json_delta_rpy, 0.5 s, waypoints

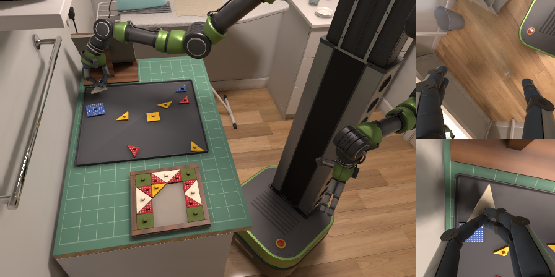R 538 -690 74, 0 0 -100, -97 24 0, 0, tips 0 -6 145, 12 8 147, -12 3 146. L 213 238 21, 36 24 -90, -89 -20 -41, 126, tips 0 75 145, 12 -74 147, -12 -74 147. Base. Camera 895 369 870, -47 -50 -73, -76 64 5

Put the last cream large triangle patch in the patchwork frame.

{"right": {"position": {"x": 30.0, "y": 180.5, "z": 8.9}, "rotation": {"roll": 0.2, "pitch": -0.2, "yaw": 27.7}, "thumb": {"thumb_x": 0.0, "thumb_y": 3.8, "thumb_z": -1.5}, "index": {"index_x": 0.0, "index_y": -3.9, "index_z": -1.8}, "middle": {"middle_x": 0.0, "middle_y": -1.3, "middle_z": -0.7}}, "left": {"position": {"x": 0.0, "y": 0.3, "z": -0.1}}, "base": {"forward": 0.2, "left": 0.0, "turn_left": 0.0}}
